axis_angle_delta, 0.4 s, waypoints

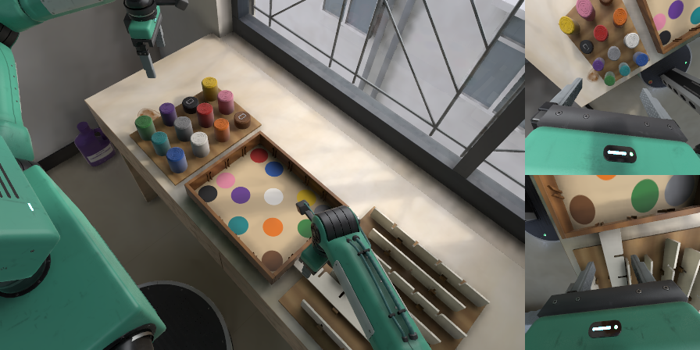R 490 -239 106, 0 0 -100, 100 0 0, 68. L 504 379 325, 0 -1 -100, -71 -71 1, 110. Base. Camera 191 -337 935, 38 38 -85, 73 -68 2

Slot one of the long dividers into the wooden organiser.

right position: 0.1 -0.2 -8.1; rotation: -0.61 -0.79 0.07 0.5
left position: 0.0 -0.1 0.0
base: 0.0 0.0 0.0
